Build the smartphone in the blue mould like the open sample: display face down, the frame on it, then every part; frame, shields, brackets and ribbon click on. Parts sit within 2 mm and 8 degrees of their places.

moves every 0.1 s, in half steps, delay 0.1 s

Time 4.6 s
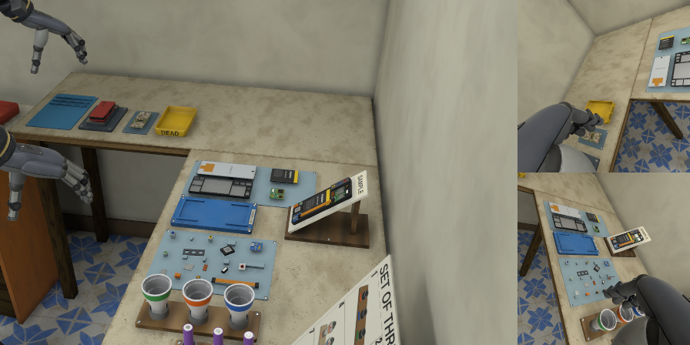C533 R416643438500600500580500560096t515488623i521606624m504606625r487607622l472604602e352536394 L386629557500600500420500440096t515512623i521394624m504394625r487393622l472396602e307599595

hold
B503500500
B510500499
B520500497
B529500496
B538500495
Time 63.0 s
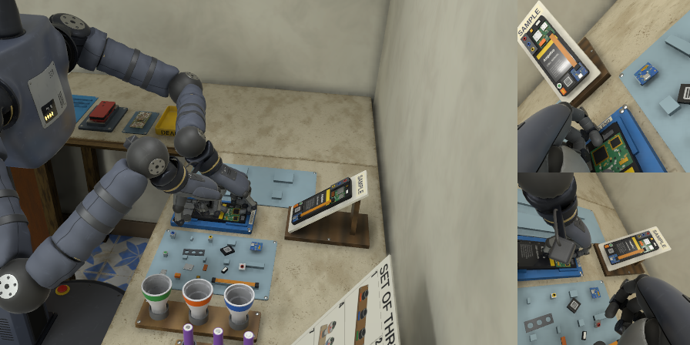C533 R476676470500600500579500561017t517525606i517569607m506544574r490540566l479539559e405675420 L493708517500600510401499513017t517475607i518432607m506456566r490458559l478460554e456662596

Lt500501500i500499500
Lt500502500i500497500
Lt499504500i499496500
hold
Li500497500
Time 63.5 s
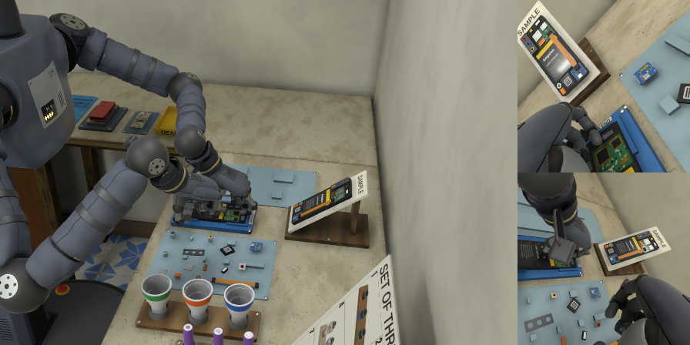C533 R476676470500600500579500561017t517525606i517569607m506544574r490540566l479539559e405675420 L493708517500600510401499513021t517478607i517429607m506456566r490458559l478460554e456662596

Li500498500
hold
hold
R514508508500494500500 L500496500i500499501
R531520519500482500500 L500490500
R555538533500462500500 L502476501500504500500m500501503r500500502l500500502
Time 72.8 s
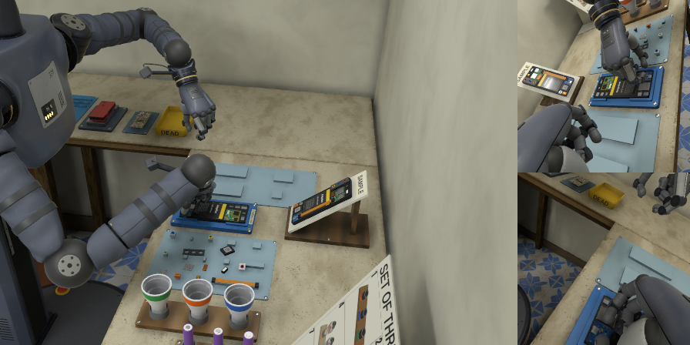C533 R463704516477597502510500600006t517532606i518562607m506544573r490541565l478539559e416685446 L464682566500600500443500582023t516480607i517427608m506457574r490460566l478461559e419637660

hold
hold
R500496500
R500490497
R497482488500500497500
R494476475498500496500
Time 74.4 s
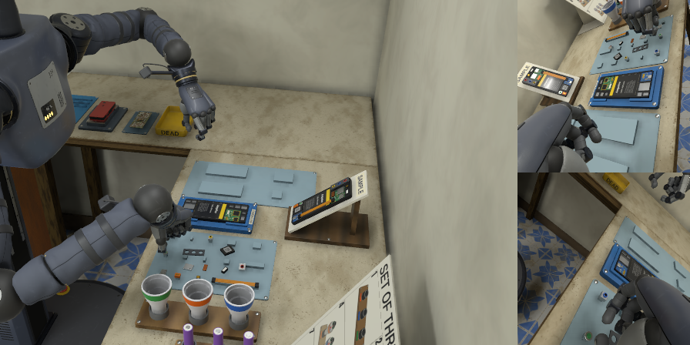C533 R457704481500600500513500599004t518533606i518561608m506543574r490540566l479539560e392681420 L464682566500600500443500582023t516480607i517427608m506457574r490460566l478461559e419637660

hold
R500500500
R500502500
R497508500
R493514502
R494520501
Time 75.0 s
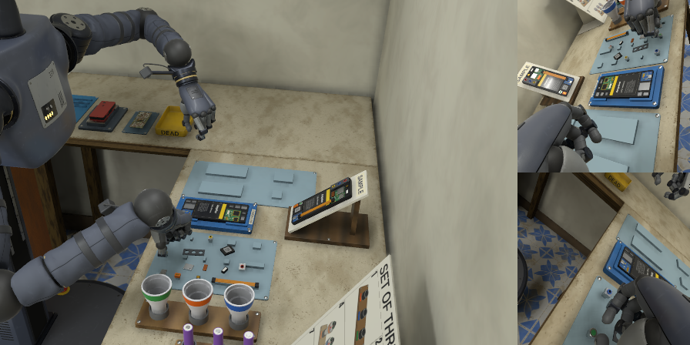C533 R456706481500600500513500599005t518533606i518561608m506544574r490540566l479539560e391682420 L464682566500600500443500582023t516480607i517427608m506457574r490460566l478461559e419637660

R496524499
R498518499
R500510500500502500500
hold
hold
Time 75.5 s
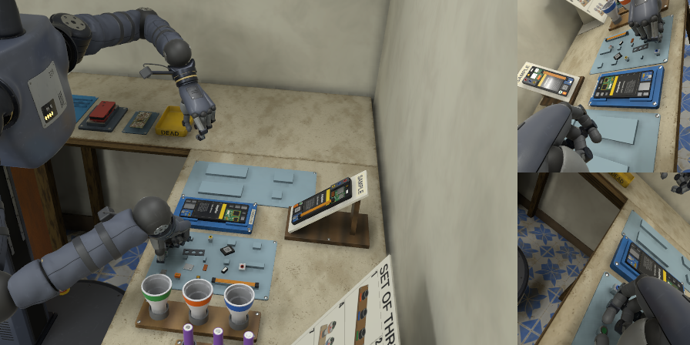C533 R456710481500600500513500599005t518533606i518561608m506544574r490540566l479539560e390683420 L464682566500600500443500582023t516480607i517427608m506457574r490460566l478461559e419637660

Rt500504500i500496500
Rt500505500i500495500
Ri501495500
Rt499500500
Rt500499499i500498498m500500499l500500499
Rt500502498i500496497m500500497r500500497l500500497
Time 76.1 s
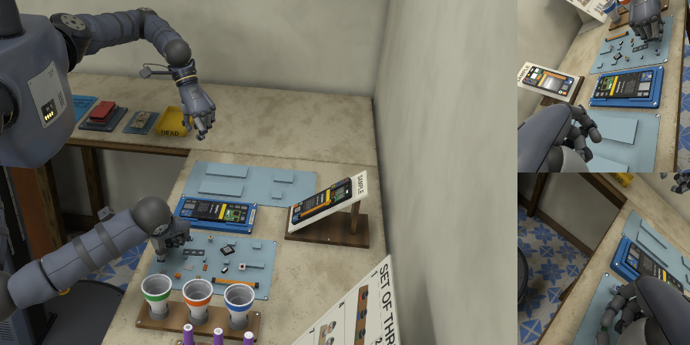C533 R456710481500600500513500599000t517536607i519557609m506544574r490540566l479539560e390683420 L464682566500600500443500582023t516480607i517427608m506457574r490460566l478461559e419637660

Ri500497498
R500500500t501505498i501496499m500500497r500500497l501501497
Rm500500497r500500497l501501498
Ri501496498m500500497l501501498
Rm500500497r500500497l500500498
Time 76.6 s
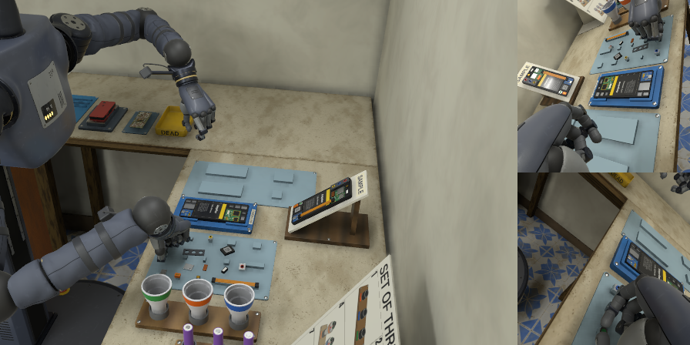C533 R456710481500600500513500599000t518535606i519556608m506544570r490540562l479540556e390683420 L464682566500600500443500582023t516480607i517427608m506457574r490460566l478461559e419637660

Rm500500497l500500498
R500496500m500500497r500501497l500500498
R500490500e503504505
R502474504502500501500m500500497r500501498l500501498
R503460515503500502500
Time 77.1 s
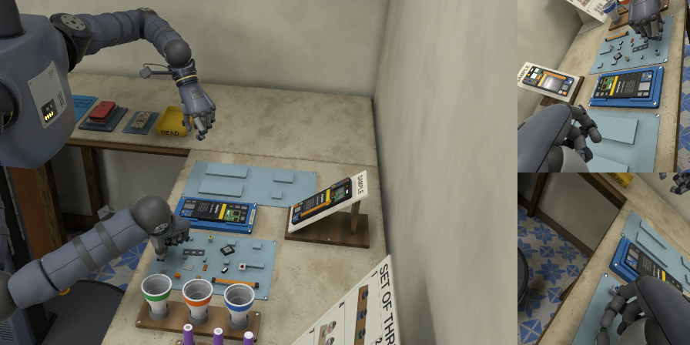C533 R456709481500600500514500599000t518535606i519556608m507544565r490541558l479540553e391683421 L464682566500600500443500582023t516480607i517427608m506457574r490460566l478461559e419637660

R511454541506502505500
R518456570511502506500m500501499r499501499l500501499
R524472593514502508500
R527488605515504510500
R529498609517504511500r500501499
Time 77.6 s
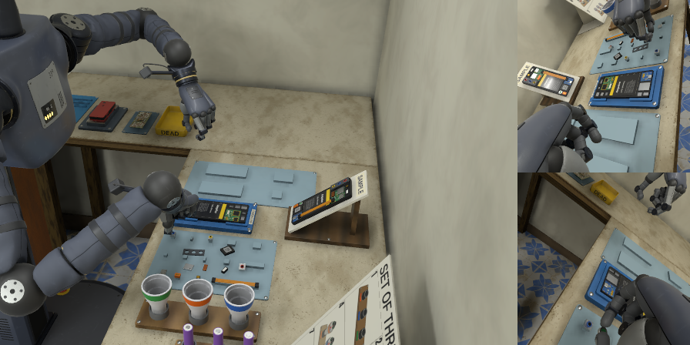C533 R460699498494599509515492598000t518535606i519556608m507545563r490542556l478542551e404686432 L464682566500600500443500582023t516480607i517427608m506457574r490460566l478461559e419637660

R529502609515504510500
R527510605514502508500
R524518595512502504500
R516524564
R508526532503502500500
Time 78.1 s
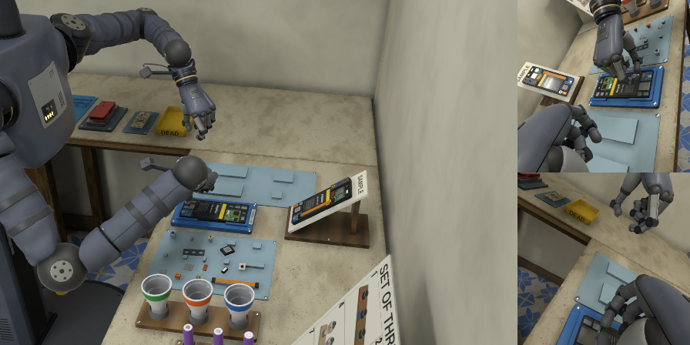C533 R467701526486597521519481596000t518535606i519556608m507545563r490543556l478542551e413689449 L464682566500600500443500582023t516480607i517427608m506457574r490460566l478461559e419637660

R501518511
hold
R500502497
hold
hold
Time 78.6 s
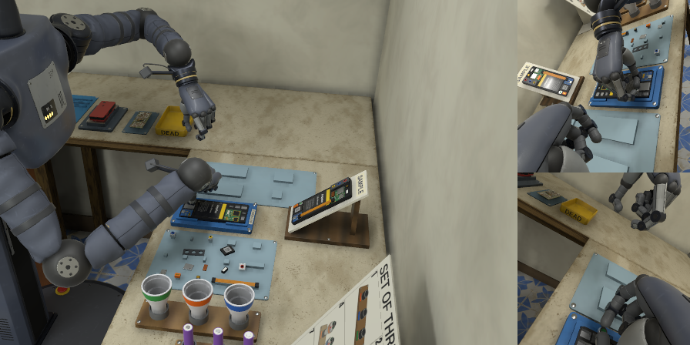C533 R467704529487597522519481596000t518535606i519556608m507545563r490543556l478542551e413690451 L464682566500600500443500582023t516480607i517427608m506457574r490460566l478461559e419637660

hold
R498506499502500497500
R498512499504502495500
R498512499
R498508499
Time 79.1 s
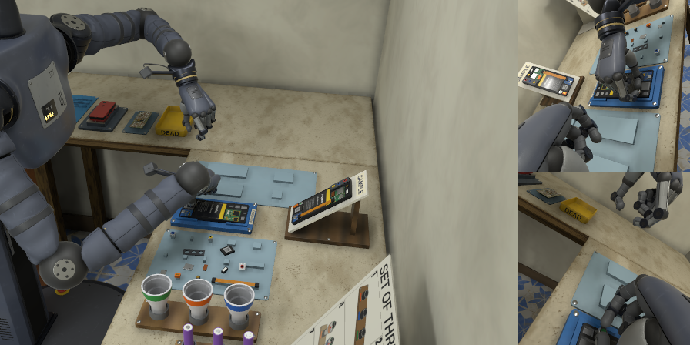C533 R467706528489597524520479596000t518535606i519556608m507545563r490543556l478542551e411691450 L464682566500600500443500582023t516480607i517427608m506457574r490460566l478461559e419637660

R500506500
R500504500
Rt501505497
R501500498
R502500497
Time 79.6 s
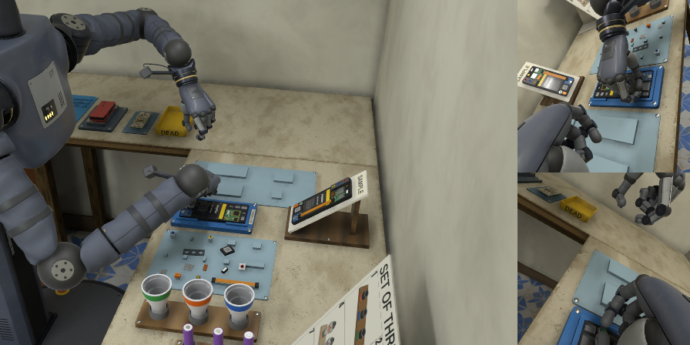C533 R467707528489597524520479596000t518535606i519557608m507545563r490543556l478542551e410691450 L464682566500600500443500582023t516480607i517427608m506457574r490460566l478461559e419637660

hold
R500500500489500494500
R499502502477500487500
R498502503472498483500e513492505
R498502503476498486500
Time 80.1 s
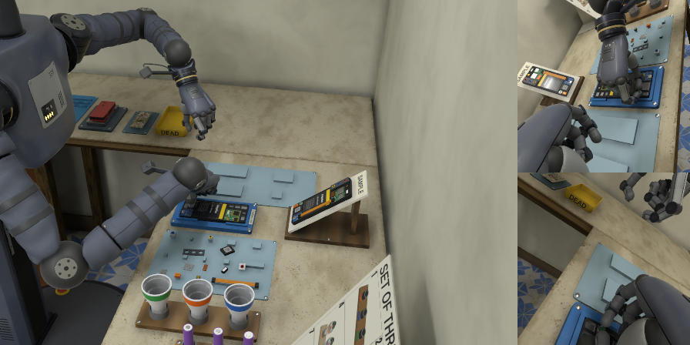C533 R468708528497599510518490598000t518536606i519557608m507545563r490543556l478542551e412690450 L464682566500600500443500582023t516480607i517427608m506457574r490460566l478461559e419637660

R498500503485500490500i500496499
R499500502t501502499i500498499
Rt500501500i500499500
Rt500499500i500501500
Rt500498500i500502500
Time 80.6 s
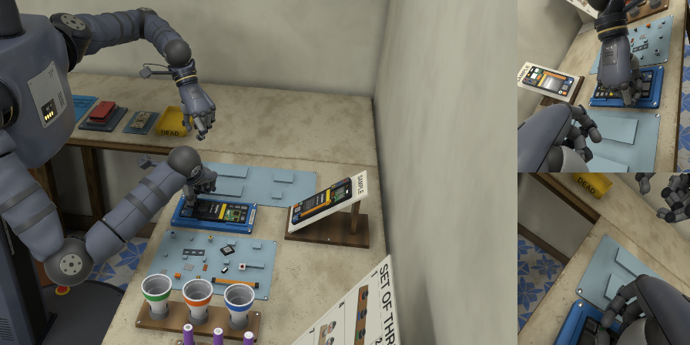C533 R467708528501600504518496598000t518535606i519557608m507545563r490543556l478542551e414689451 L464682566500600500443500582023t516480607i517427608m506457574r490460566l478461559e419637660

Rt500497500i500503500
Rt500499500
Ri500502500
hold
Ri500502500m500499504r500498502l500499501
Ri500501500m500499506r500498506l501498505
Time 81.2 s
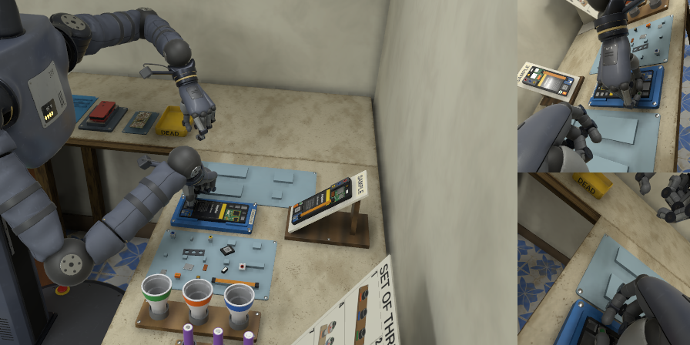C533 R467708528501600504518496598004t518534606i519560608m507544564r490542556l478542551e413689451 L464682566500600500443500582023t516480607i517427608m506457574r490460566l478461559e419637660

Rt500499501m500500506r500500505l500498504
Rm500500506r500500503l501498504
R500496500m500500505r500500502l501498503
R498490499r500500502l501499503
R499476492m500500502r500500502
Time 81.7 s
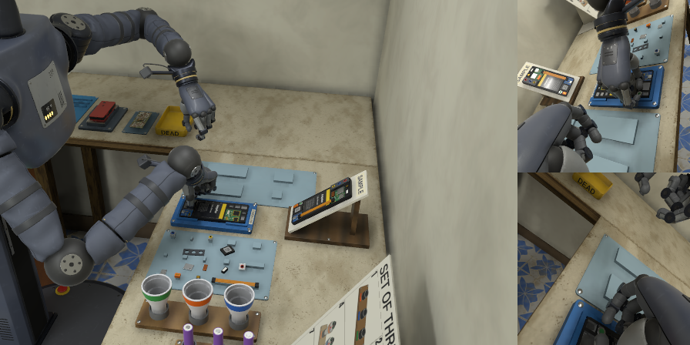C533 R467707528501600504518496598005t518533607i519561608m507544573r490541562l479538557e414689451 L464682566500600500443500582023t516480607i517427608m506457574r490460566l478461559e419637660

R499464479i499500500r500500502
R498462448499498502500r500500502l500500501
R497470416r500500502l500500501
R499482395497498500500
R496494385497496500500r500499501l500501501
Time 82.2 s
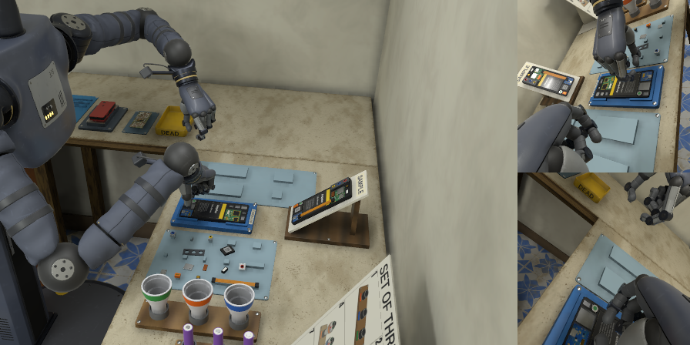C533 R467699511500600502517498599005t518533607i518561608m507544574r490541565l479538559e412685439 L464682566500600500443500582023t516480607i517427608m506457574r490460566l478461559e419637660

R497500384
R497502384499496502500
R496500382496496502500e460480444
R497500384
R498510389
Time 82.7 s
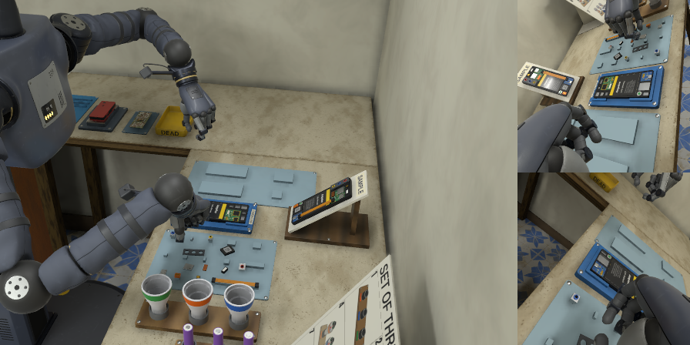C533 R466699479500600501513499599005t518533607i518561608m507544574r490540566l478539560e401679422 L464682566500600500443500582023t516480607i517427608m506457574r490460566l478461559e419637660

R498518399499498502500
R496524431
R500526464
R500518487
R500506497498500499500
